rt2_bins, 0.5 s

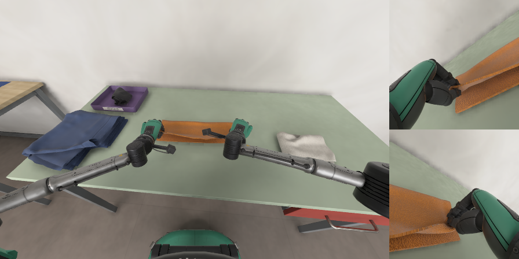R 542 -191 841, 41 -22 -88, 77 -43 47, 0, tips 16 42 124, 22 52 126, 4 51 126, -11 42 119, -28 49 109. L 551 159 837, 54 -2 -84, -84 3 -54, 0, tips 16 -40 124, 22 -51 126, 3 -46 124, -12 -47 121, -28 -49 110. Base. Head 0 40. Camera 138 0 1296, 68 0 -73, 0 -100 0

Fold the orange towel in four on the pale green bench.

0 128 127 128 127 129 127 255 127 124 132 128 131 130 128 130 129 128 130 128 128 129 129 126 128 129 128 129 128 254 127 132 132 128 125 131 128 125 129 127 126 129 127 126 128 128 128 128 128 128
